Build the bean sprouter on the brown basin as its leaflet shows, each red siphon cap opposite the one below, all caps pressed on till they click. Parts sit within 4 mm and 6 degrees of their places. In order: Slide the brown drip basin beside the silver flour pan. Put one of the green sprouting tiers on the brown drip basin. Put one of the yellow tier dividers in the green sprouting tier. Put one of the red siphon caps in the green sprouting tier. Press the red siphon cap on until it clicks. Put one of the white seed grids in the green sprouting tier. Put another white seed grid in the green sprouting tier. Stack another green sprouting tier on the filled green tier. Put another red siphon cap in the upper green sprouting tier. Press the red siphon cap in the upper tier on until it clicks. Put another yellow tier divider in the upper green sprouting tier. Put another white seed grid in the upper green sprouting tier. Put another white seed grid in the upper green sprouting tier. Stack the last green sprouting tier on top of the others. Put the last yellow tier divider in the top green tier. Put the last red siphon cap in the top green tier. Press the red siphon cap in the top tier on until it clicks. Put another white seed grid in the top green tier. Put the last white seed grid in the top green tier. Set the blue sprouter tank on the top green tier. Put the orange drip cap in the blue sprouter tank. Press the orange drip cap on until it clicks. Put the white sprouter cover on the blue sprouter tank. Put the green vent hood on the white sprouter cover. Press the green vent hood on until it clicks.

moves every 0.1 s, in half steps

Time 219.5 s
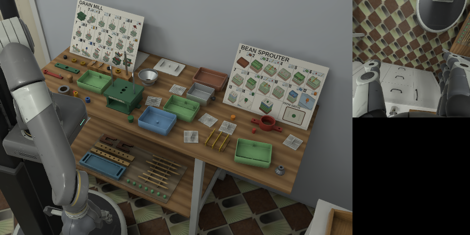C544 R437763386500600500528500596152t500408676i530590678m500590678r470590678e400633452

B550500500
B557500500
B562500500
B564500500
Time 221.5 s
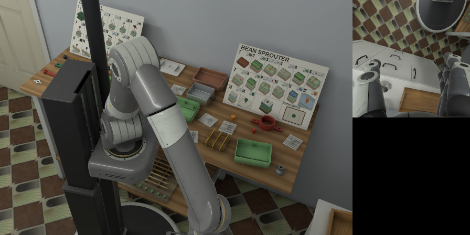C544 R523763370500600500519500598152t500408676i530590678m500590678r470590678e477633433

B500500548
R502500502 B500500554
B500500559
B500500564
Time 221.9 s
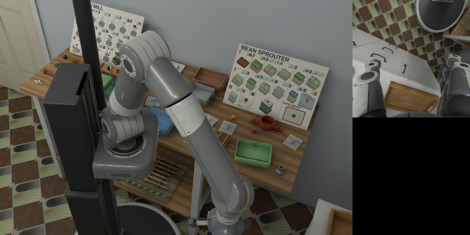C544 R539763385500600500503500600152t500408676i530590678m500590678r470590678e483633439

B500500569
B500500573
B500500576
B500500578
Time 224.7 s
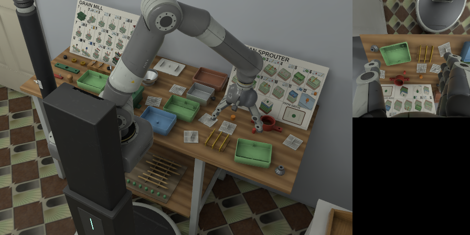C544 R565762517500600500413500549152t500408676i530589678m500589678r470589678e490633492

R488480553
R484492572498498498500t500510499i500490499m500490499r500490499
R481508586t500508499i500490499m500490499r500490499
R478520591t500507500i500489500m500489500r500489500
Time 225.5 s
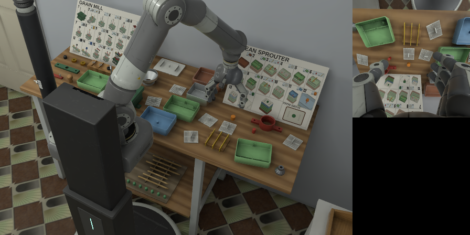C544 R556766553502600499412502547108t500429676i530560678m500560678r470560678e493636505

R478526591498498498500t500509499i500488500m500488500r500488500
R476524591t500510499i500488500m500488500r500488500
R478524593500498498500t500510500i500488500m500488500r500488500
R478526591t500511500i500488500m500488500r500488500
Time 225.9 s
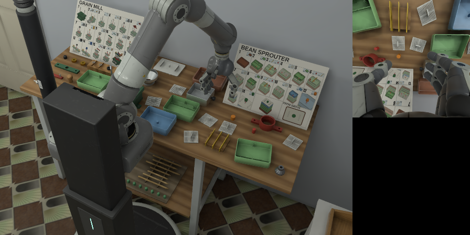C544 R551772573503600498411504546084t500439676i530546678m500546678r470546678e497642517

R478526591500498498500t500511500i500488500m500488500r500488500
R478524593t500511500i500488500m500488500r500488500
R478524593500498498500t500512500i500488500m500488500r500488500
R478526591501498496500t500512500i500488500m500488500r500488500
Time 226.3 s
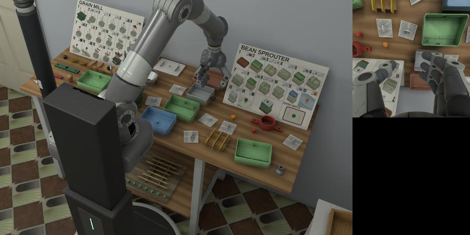C544 R546778594504600497411505545058t500451676i530532678m500532678r470532678e499650530

R478526591t500512500i500488500m500488500r500488500
R478526591500498498500t500512500i500495500m500495500r500495500
R478526591t500512500i500495500m500495500r500495500
R478526593500498498500t500512500i500497500m500497500r500497500
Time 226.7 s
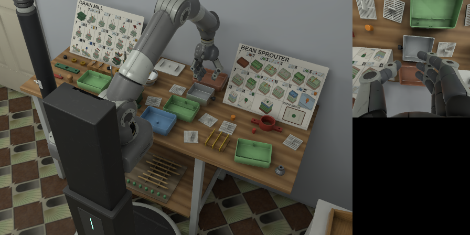C544 R541783612505600496410506544037t500462676i530523678m500523678r470523678e499660544

R478524593t500512500
R478526593503498496500t500502500i500499500m500499500r500499500
R478530590t500505498i500495499m500495499r500495499
R480534582500498498500t500503500i500499500m500499500r500499500
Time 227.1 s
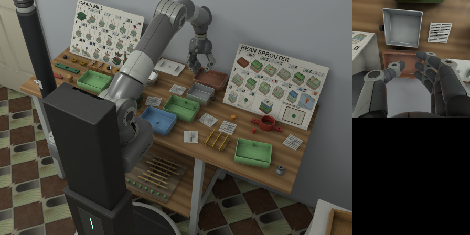C544 R535790635507600496410508543025t500472676i530520678m500520678r470520678e497674557

R485536568500498498500t500504500
R489540555t500503501
R493538535t500500501
R496532520t500506498i500497499m500497499r500497499
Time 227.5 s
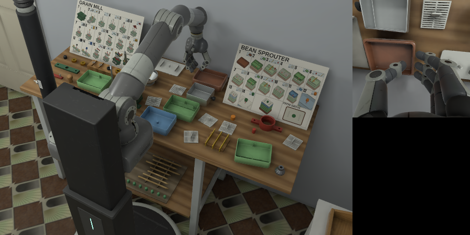C544 R532798647508600496410509542020t500476676i530519678m500519678r470519678e495689566

R498518508t500502500i500501500m500501500r500501500
Ri500501500m500501500r500501500
hold
R500498500500498500500
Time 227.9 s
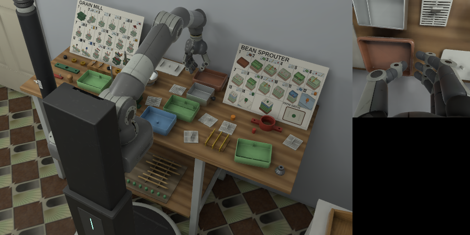C544 R532800648508600496410509542018t500478676i530519678m500519678r470519678e495691567

hold
hold
R500506498
R500512498
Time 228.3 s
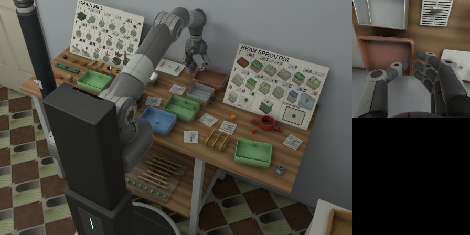C544 R532801648508600496409509541018t500478676i530519678m500519678r470519678e495691567

R500516498
R500514498
R500516498
R500520500
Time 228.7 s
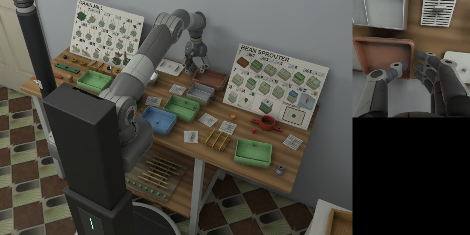C544 R532804648508600496409509541018t500478676i530519678m500519678r470519678e495693567

R500520500
R498516500
hold
R500502500
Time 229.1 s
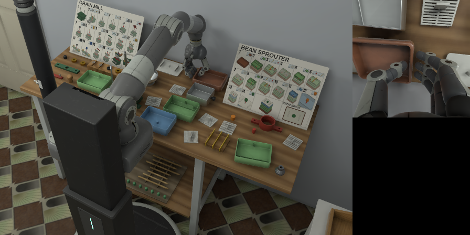C544 R532808648508600496409509541018t500478676i530519678m500519678r470519678e495695568

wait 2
Rt500504500i500496500m500496500r500496500
Rt500505500
Ri500496500m500496500r500496500
Rt500505500i500495500m500495500r500495500
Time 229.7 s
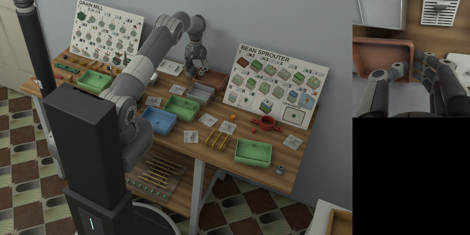C544 R532808648508600496409509541011t500482676i530516678m500516678r470516678e495695568

Rt500505500
Rt500505500i500495500m500495500r500495500
Rt500499500i500495500m500495500r500495500
Rt500505498i500498499m500498499r500498499
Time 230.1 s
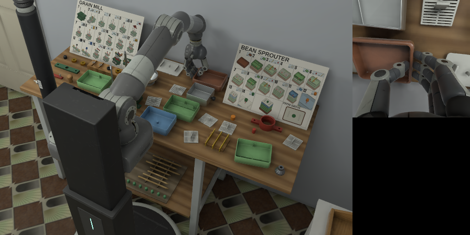C544 R532808648508600496409508541006t500483676i530512679m500512679r470512679e495695568

Rt500514494i500494497m500494497r500494497
Rt500523488i500490495m500490495r500490495
Rt500524488i500488495m500489495r500489495
R498496500m500488495r500488495
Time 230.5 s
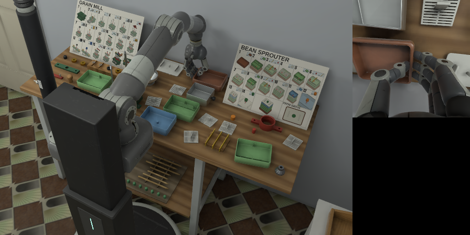C544 R532808648508600496409508541003t500486675i530512678m500512678r470512678e495695568

R496492499i500488495
R490490500
R482490499m500488495
R474494499
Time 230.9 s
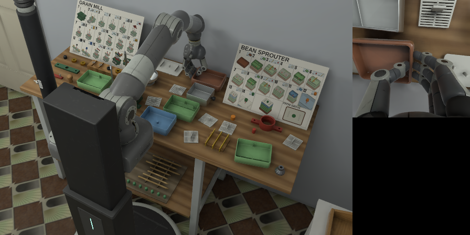C544 R530807648508600497409508541003t500486675i530511678m500512678r470512678e495693568

R470496498
R474494499
R478496498
R484500497
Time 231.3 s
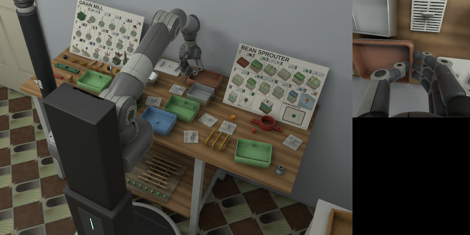C544 R525807647508600497409508541003t500486675i530511677m500512678r470512678e493690568

R488502498
R494496499500502498500
R498494500
hold
hold
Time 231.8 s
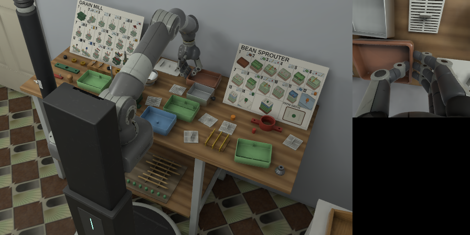C544 R524808647508600497409509541003t500486675i530511677m500512678r470512678e492690568

R500498498t500518492i500492497m500491496r500490496
Rt500506498i500497499m500497499r500497499
Rt500499500i500501500m500501500r500501500
Rt500498500i500502500m500502500r500502500
Rt500497500i500503500m500503500r500503500
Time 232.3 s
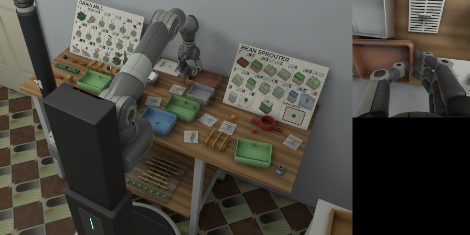C544 R524808647508600497409509541007t500484676i530513678m500514678r470514678e492690568

Rt500496500i500504500m500504500r500504500
Rt500495500i500506500m500505500r500505500
hold
Rr500502500
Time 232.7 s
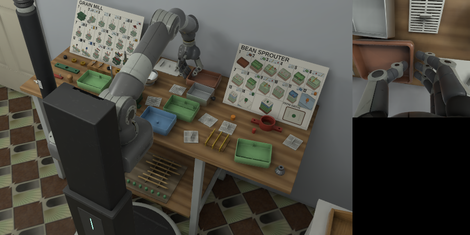C544 R524807647508600497409509542016t500479676i530518678m500519678r470519678e492689568

hold
hold
R500492500
R500484500
R500474500
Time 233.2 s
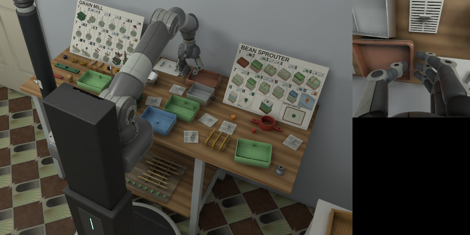C544 R524805647508600497410509542017t500478676i530519678m500519678r470520678e492688567

R498468500
R500468500
R500472500
R500484500
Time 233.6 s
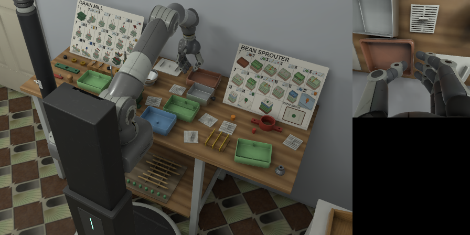C544 R524799647508600497410509542017t500478676i530519678m500519678r470520678e491684566

hold
hold
R491480482t500501500r500499500
R479460459t500504499i500499500m500498500r500498500
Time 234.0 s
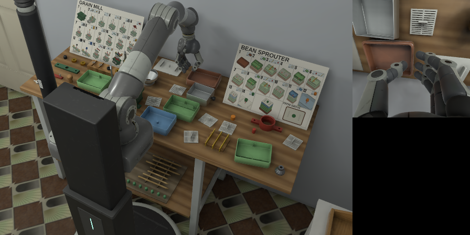C544 R522796645509600497409509541017t500479676i530519678m500519678r470519678e491681565

R464462434t500502500i500498500
R453480416t500504498m500498499r500498499
R446492402t500501500i500500501m500499500r500499500
R442498391i500499500
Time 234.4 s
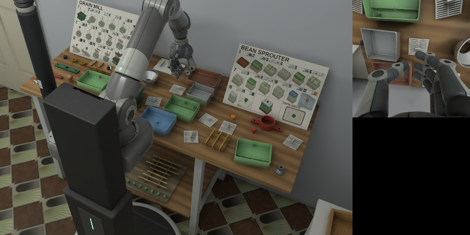C544 R512792625509600497409509542012t500482675i530518678m500517678r470517678e487663554

R439502386t500499501
R439504386498502502500
R443512393
R449522407
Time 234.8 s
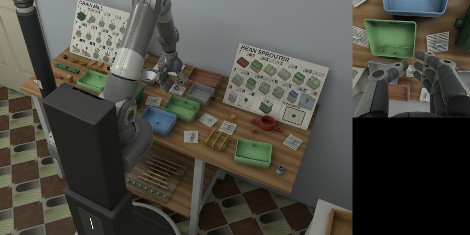C544 R499794600509600497410509542013t500481676i530517678m500517678r470517678e481649543

R461532429
R476538457
R490528480498500502500
R497512493
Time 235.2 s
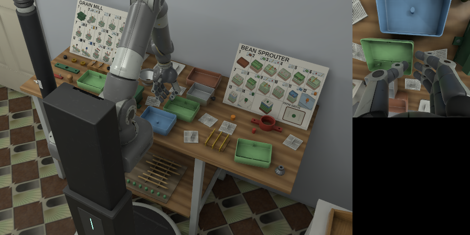C544 R495800592508600497410509542013t500481676i530517678m500517678r470517678e479648542

hold
hold
R498512500
R498524500
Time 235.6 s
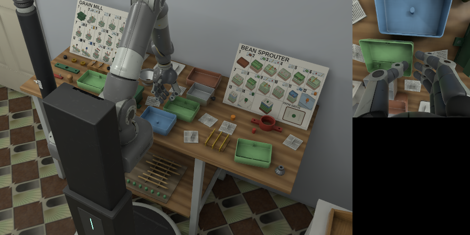C544 R494801592508600496410509542013t500481676i530517678m500517678r470517678e479648543

R500528500
R502524500
R500518500
R500512500
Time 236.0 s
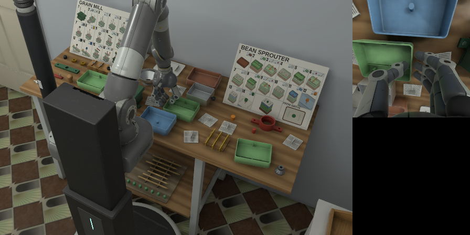C544 R494807592508600496410509542013t500481676i530517678m500517678r470517678e480652547

R500508500
hold
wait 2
Rt500505500i500495500m500495500r500495500
hold
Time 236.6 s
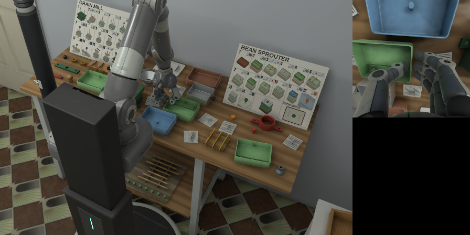C544 R494808592508600496410509542012t500481676i530517678m500516678r470517678e480652547

Rt500505500i500495500m500495500r500494500
Rt500505500i500495500m500495500r500494500
Rt500505500i500495500m500495500r500494500
Rt500502500i500495500m500495500
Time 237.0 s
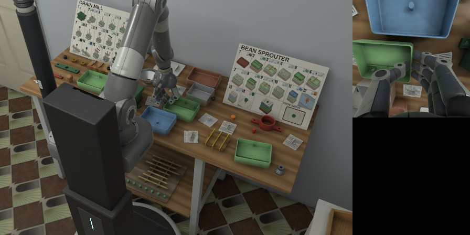C544 R494808592508600496410509542001t500486676i530511678m500511678r470510679e480652547

R500490500498500498500t500505498i500498499m500498499r500497499
R500472500497500495500t500514493i500494497m500494497r500493496
R503446507497500495500t500523488i500490495m500490495r500489494
R511422518t500524487i500488494m500489494r500488494
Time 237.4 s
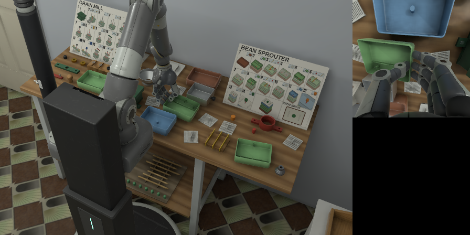C544 R494803592510599495410511542000t500487676i530510678m500509678r470509678e477649544

R522418535t500525487m500488495r500487495
R531434549i500488495r500488495
R542458569
R554478590500498498500
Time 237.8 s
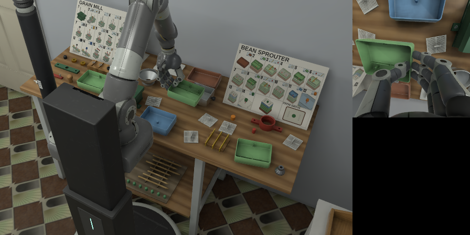C544 R501787603510599495410512542000t500488676i530509678m500509678r470509678e479647541

R564490602
R567494607500498500500
R567494607
R565496604500498498500
